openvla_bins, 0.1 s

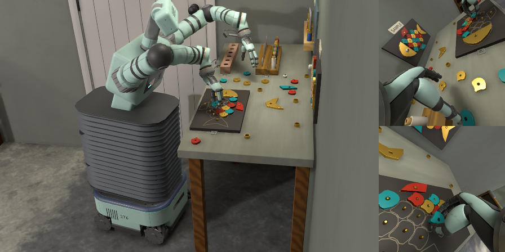R 114 -99 1866, 6 87 50, 45 43 -79, 27, tips 13 20 104, 17 58 105, 4 60 105. L 281 -305 2134, 7 86 50, -46 -42 79, 81, tips 13 10 103, 18 -89 104, 3 -90 105. Base. Camera 897, -6 -87 -50

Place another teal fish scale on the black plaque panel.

128 128 128 127 128 127 38 128 128 128 128 128 128 128 128 128 128 128 128 128 128 128 255 128 128 128 128 128 128 128 128 128 128 128 128
